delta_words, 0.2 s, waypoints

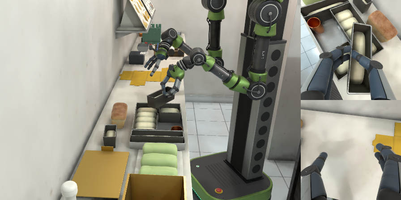R 1 588 1758, -56 82 -11, -19 0 98, 119, tips 0 -69 146, 12 68 147, -12 68 147. L 80 590 1409, -42 78 -46, -78 -5 62, 0, tips 0 7 145, 12 -7 146, -12 -7 146. Base. Camera 726, 0 41 91, 100 -1 0

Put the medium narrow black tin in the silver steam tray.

R right 0i500500500m500500500 L right 5 down 1 near 42 ccw 12 tipleft 1 open 1t500477487i500518491m500518490 B500500500
